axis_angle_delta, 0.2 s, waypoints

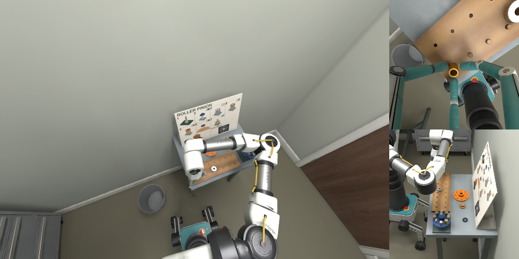R 384 -63 843, 0 0 -100, -87 -49 0, 25, tips 0 -19 200, 16 9 200, -16 9 199. Base. Camera 194 -22 1725, 50 -12 -86, -24 -97 0

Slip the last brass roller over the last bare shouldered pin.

position: 0.0 0.0 0.0; gripper: 1.5; thumb: 0.0 0.6 0.0; index: -0.4 -0.2 0.0; middle: 0.4 -0.2 0.0
